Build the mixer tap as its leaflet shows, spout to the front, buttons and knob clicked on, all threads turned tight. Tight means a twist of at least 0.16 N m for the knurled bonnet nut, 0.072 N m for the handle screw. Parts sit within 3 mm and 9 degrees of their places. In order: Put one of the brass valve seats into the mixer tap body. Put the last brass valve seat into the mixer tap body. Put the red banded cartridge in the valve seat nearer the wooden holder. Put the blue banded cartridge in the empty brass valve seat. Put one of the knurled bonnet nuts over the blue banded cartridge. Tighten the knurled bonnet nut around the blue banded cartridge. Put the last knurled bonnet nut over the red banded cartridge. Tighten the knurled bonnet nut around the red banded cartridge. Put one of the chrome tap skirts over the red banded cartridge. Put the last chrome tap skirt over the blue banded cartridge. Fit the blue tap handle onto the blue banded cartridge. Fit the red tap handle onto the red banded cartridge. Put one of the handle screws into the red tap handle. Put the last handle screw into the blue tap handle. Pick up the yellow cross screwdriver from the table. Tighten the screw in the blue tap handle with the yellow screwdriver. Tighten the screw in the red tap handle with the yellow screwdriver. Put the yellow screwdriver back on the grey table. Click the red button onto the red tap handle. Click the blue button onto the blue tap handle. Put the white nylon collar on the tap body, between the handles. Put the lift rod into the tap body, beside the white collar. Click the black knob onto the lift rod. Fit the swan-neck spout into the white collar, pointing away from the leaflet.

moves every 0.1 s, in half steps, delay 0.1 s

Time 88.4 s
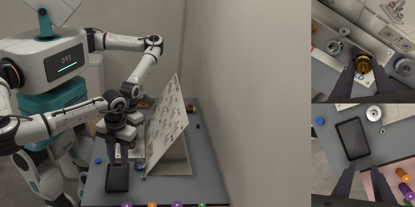C533 R468678420500600500591500459036e404613381 L474700476500600500560500420038e498612544

L502500500500614500500
L502500500498616500500
L502500500498616500500
L502500500498616500500e500492500
L502500500498616500500
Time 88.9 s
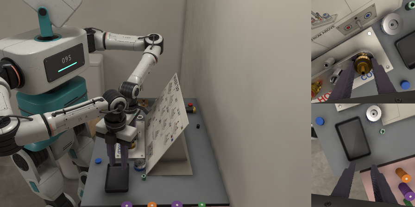C533 R468678420500600500591500459036e404613381 L474700477500600500457500410038e498610544

L502500498498614500500
L502500498498614500500
L502500498498608500510
L502500498498568500500
hold
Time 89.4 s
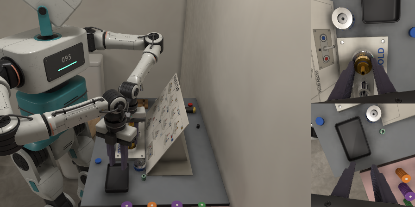C533 R468678420500600500591500459036e404613381 L474700477500600500400500494038e497609544

hold
L498500500500492502500
Re502500500 L498500502500452502500e500496500
L500500502500408500500
L500500500500388500500
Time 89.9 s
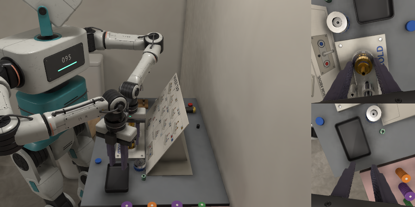C533 R468678420500600500591500459036e404613381 L474700476500600500401500489048e497609544

L500500500500386500500
L500500500502386500500
L498500500502384500500
L498502500500384500500e500502500
L500500500500386500500
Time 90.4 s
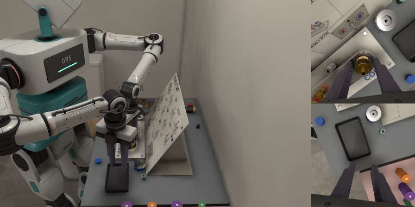C533 R468678420500600500591500459036e404613381 L474700476500600500462500408048e497610544

L502500500500386500500
L500500500500384500500
L500500500500384500500
L498500500500384500500e500502500
L500500500500384500500
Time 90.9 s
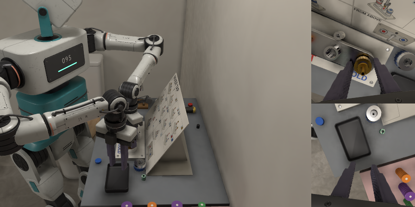C533 R468678420500600500591500459036e404613381 L474700476500600500564500423048e498612545

L500500500500386500500
L500500500500386500500
L500500500500386500500
L500500500500384500500e500504502
L500500500502384500500
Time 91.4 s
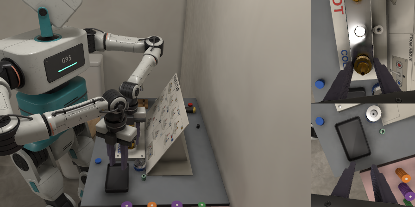C533 R468678420500600500591500459036e404613381 L474700476500600500598500521048e498614546

L500500500502386500500
L500500500500386500500
L500500500500384500500
L500500500500392500485e500502502
L500502500502434500500
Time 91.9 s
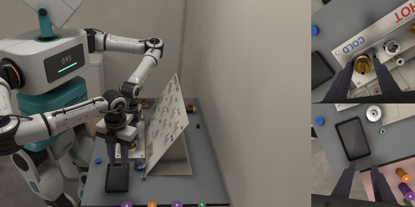C533 R468678420500600500591500459036e404613381 L474700476499600500527501596048e498616546

L500500500502476500500
L500500500500496500500
L500500500
hold
L500500500500508500500
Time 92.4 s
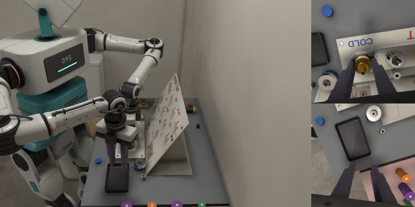C533 R468678420500600500591500459036e404613381 L474700476500600500497500600039e498616546

L500500500500544500493
L500500500500584500500
L500500500498602500500
L500500500498606500504
L500500500500606500500
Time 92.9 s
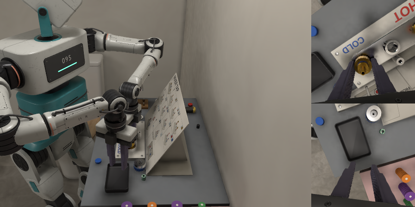C533 R468678420500600500591500459036e404613381 L474700476500600500548500588038e498615546

L500500500500606500500e500490496
L500500500498606500500
L500500500498606500500
L500500500500606500500
L500500500500606500500
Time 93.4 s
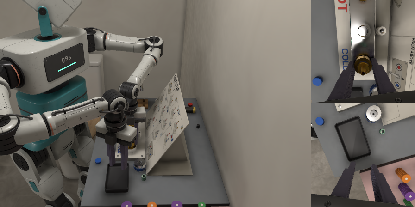C533 R468678420500600500591500459036e404612381 L474700476500600500600500507038e498613545

L502500500500606500500e500488496
L502500500500606500490
L502500500500606500500
L502500500500606500500
L502500500500604500500
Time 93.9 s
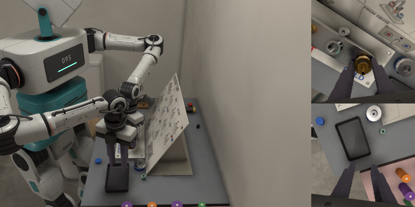C533 R468678420500600500591500459036e404613381 L474700476500600500560500420038e497611545

L502500500500604500500
L502500500500606500500e502492498
L502500500500606500500
L502500500500606500500
L502500500500606500500
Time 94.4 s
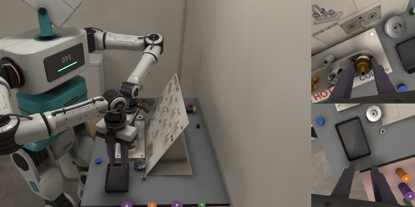C533 R468678420500600500591500459036e404612381 L474700476500600500466500406038e497610544

L502500500500608500500
Re500502500 L500500500500604500500e500490498
L500500502502564500500
L500500502500526500500
hold
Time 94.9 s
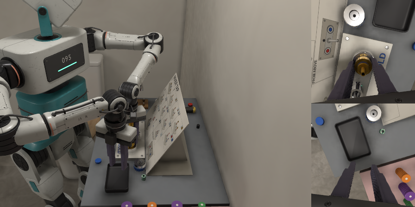C533 R468678420500600500591500459036e404613381 L474700476500600500407500463039e497609544

hold
L500500502502502500510
hold
hold
hold
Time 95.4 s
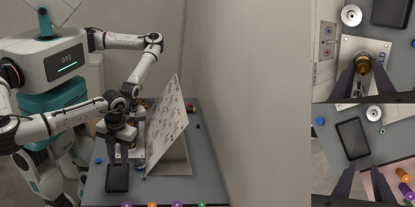C533 R468678420500600500591500459036e404613381 L474700476500600500406500466039e497609544

L500500500
hold
R490500504 L500488498
R474500514 L500468500
R460500522 L500446504500498500500
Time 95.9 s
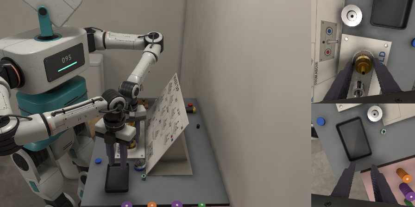C533 R466678421500600500591500459036e403613381 L474698476500600500406500466049e497608544

R450500526 L500428510498496500500
R452500524 L500426526500492500500
R462500518 L500436544500484500500
R478500512 L500452556500478502500
R492500506 L502470566502476502500
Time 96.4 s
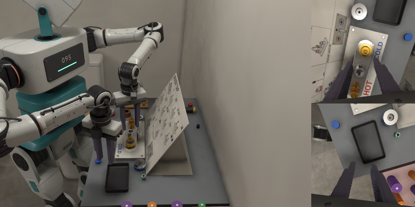C533 R455678426501600500591499459036e398613378 L474681484501600499410500457049e497599552

L502486560502478500500e492486560
L502496546502484500500
L500500526502490500500
L500502510
hold
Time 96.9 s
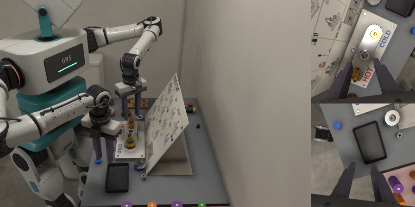C533 R455678427500600500591500459036e398614378 L474678496501600500417500444049e496597567

hold
L500500500
B500500503
B500500511
B500500523
B500500536
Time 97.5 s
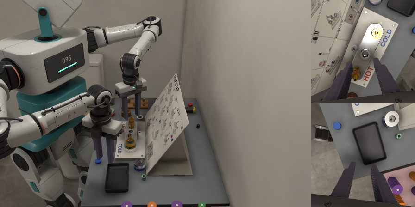C533 R456678428500600500592500461036e400614378 L474678497501600500418501443049e495597568

L500500502 B500500547
R500500502 B500500556
L500500502 B500500564
B500500570
R502500502 B500500574
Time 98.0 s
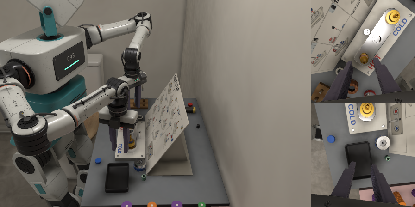C533 R469678443500600500598500478036e423614384 L475678515500600500430500429049e481597588

B500500576
R500500500 L500500500500498500500 B500500576
B500500574
B500500570
B500500564
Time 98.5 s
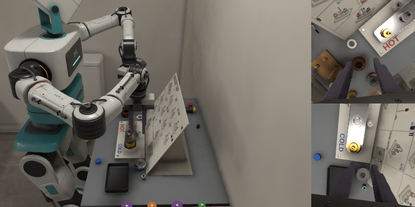C533 R483678471500600500600500507036e456614401 L468678541501600500454500411049e454597614

B500500557
B500500548
R500500498 B500500537
B500500524
B500500512
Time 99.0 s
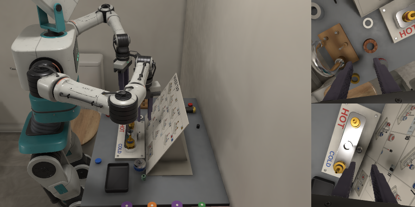C533 R488678492500600500596500527036e476614418 L460678558500600500472500404049e431597626

R500500498 L502500498500502500500
hold
hold
hold
R500500496 L498502502500496500500
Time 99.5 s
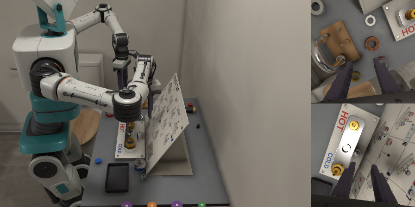C533 R489678494500600500596500529036e478614420 L459678559501600500474500404049e429597627

R498500470 L490506508500482500500
R494500442 L480514516500462500509
R490500414 L468522526500442500500
R488500398 L462528532500428500500
R488500390 L458534534500422500500
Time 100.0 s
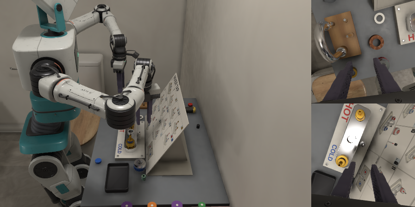C533 R487678483500600500596499529036e472614409 L455681563501600500500500400049e425599630

R490500390 L458538534500420502500e458516528
R490500396 L458540536500420502500
R490500404 L460544534500422500500
R492500426 L462550532500428500500
R494500450 L468554528502438502500
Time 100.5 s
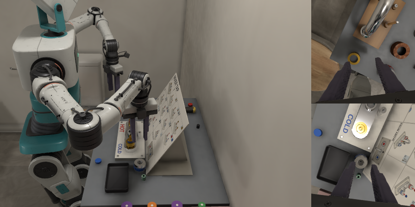C533 R484678454501600501596499529036e450613386 L443692572500600500568499427058e412605638

R498500474 L480546518500460502500
L490534508500480500500
L496518504
hold
L500500500500500500500
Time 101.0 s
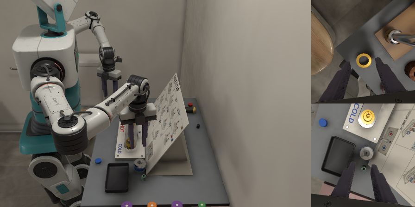C533 R484678447500600500596500529036e445613383 L438702576500600500588500453058e407611641

hold
L500504500
L502522498
L502540498e518512492
Re500492498 L502542500
L502532500
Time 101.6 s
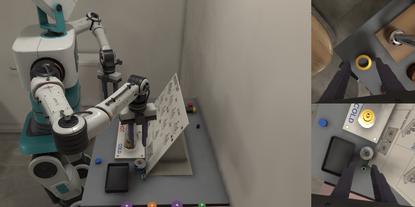C533 R484678447500600500596500529036e445613383 L439707576500600500588500453058e409613640

L500518500
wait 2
L500498500500500500475
hold
L500500500
hold
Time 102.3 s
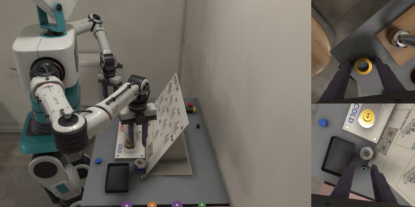C533 R484678447500600500596500529036e445612383 L439711576500600500588500453058e410614639

hold
hold
L500500500500500500493
hold
L500500500500500500504
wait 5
L502486496500496500500
L506472486500486500500
L518462466500464500500
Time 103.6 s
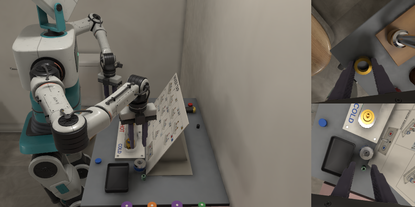C533 R484678447500600500596500529036e445612383 L439709576500600500590500455038e410614639

L530456446500442500500
L538456430500424500500
L542456422500416500500
L542458420500412500500e580492440
L542460420500412500500e574488438
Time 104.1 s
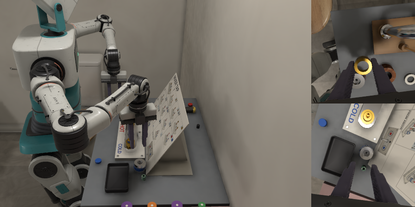C533 R484678447500600500596500529036e445612383 L448697559500600500599500517038e426612630

L542464420500412500500e568492434
L544466420500412498500e560494430
L544466420500412498500e554490430
L544468420498412498500e548488426
L544472418498412498500
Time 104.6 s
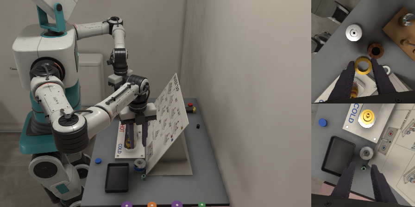C533 R484678447500600500596500529036e445612383 L460688537499600501554500584038e444610611

L542476420500414500500
L540482426500418500500
L536492432500424498500
L526506450500444498500
L516514470498466498500
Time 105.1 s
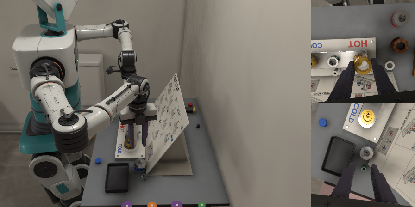C533 R484678447500600500596500529036e445612383 L470683516499600501481499598038e454608591

L508512488498484498500
hold
hold
hold
L504510500
L506520500
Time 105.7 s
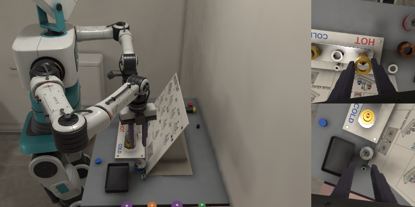C533 R484678447500600500596500529036e445612383 L472685514500600500471500596038e455610587

L504530500
L502536500
L500534500
L500524500
L500512502
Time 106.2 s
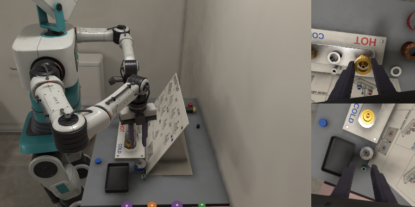C533 R484678447500600500596500529036e445612383 L473693514500600500471500596038e455614586

hold
hold
hold
L500510500
L500518500
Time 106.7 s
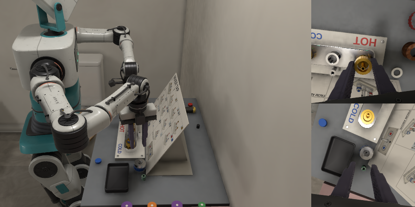C533 R484678447500600500596500529036e445612383 L473695514500600500471500596038e455615587

L500522498
L500518500500508500500
L500512500500546500500
L500504500500588500500
L500504500500608500500
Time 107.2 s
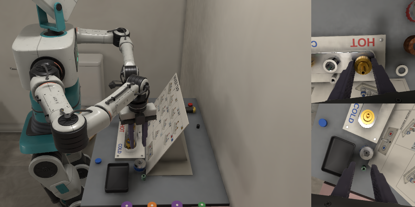C533 R484678447500600500596500529036e445612383 L472699514500600500494500600038e455617586

L500504500500612500500
L500504500500612500500
L500504500500612500500
L500504500498612500500
L500504500498614500500
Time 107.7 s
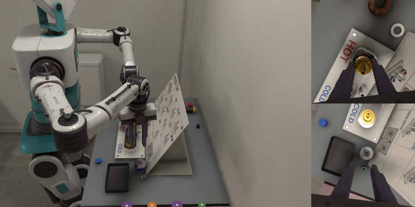C533 R484678447500600500596500529036e445612383 L472699514500600500583500556038e456616585

L500504500500614500500
L502504500500612500500
L502504500498612500500
L502504500498612500500
L502504500500612500500
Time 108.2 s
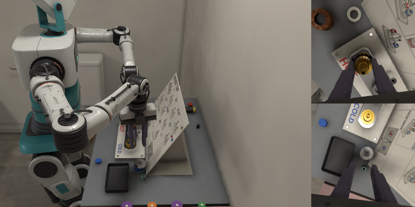C533 R484678447500600500596500529036e445612383 L472699514500600500589500455038e456615585

L502504500500612500500
L502504500500612500500
L502504500500612500500
L502504500498614500500
L502504500498614500500e500492502
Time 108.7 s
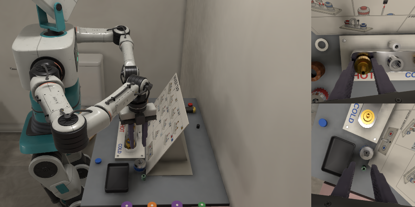C533 R484678447500600500596500529036e445612383 L472699514500600500506500400038e456614585

L502504500498612498500
L502504500498612498500
L502504500498612500500
L502504500500604500510
L502504500500566500500
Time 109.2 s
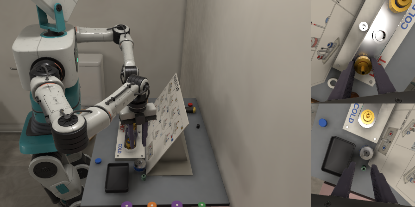C533 R484678447500600500596500529036e445612383 L473699514500600500417500445038e456613585

L502504500498524500500
hold
L500500500500494500500
L498496500500454500500
L500496498500410500500
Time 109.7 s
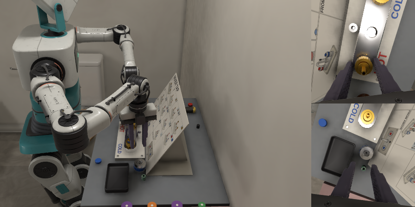C533 R484678447500600500596500529036e445612383 L473700514500600500410500456048e456613585

L500498500500390500500
L500500500502388500500
L500500500502388502500
L500500500500388502500e500496500
L500500500500386500500
